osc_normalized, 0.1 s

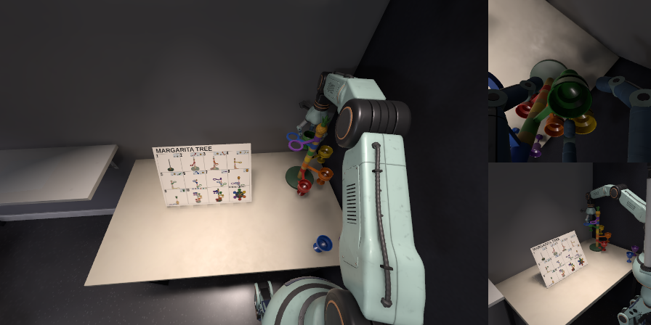R 641 -149 235, -1 0 -100, 6 -100 0, 78, tips 0 -47 147, 41 23 146, -41 23 147. Base. Camera 47 205 802, 62 -4 -79, -6 -100 0

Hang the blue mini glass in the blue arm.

[-0.014, -0.024, 0.106, 0.000, 0.000, 0.000, -0.09, 0.000, 0.000, 0.000, 0.000, 0.000, 0.000, 0.000, 0.000, 0.000, 0.000, 0.000, 0.000]
